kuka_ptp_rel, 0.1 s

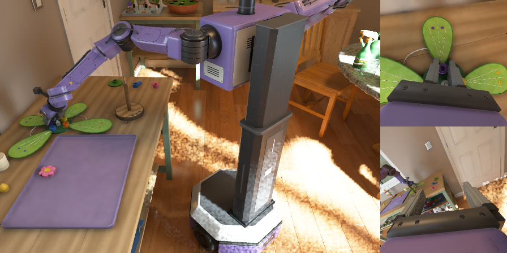R joints 53 134 78 134 44 -66 70, 302 -362 993, 72 69 -7, 64 -71 -29, 94. L joints 94 19 -54 71 136 -56 101, 522 687 809, 59 22 -78, 35 -94 0, 24. Torso joints 730. Base. Camera -678 894 1507, 62 -52 -58, -65 -76 -1

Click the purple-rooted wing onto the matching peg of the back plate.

L: PTP_REL {A1 0.08, A2 -0.02, A3 0.01, A4 0.21, A5 0.10, A6 -0.07, A7 -0.17}
L: GRIP(0.4)
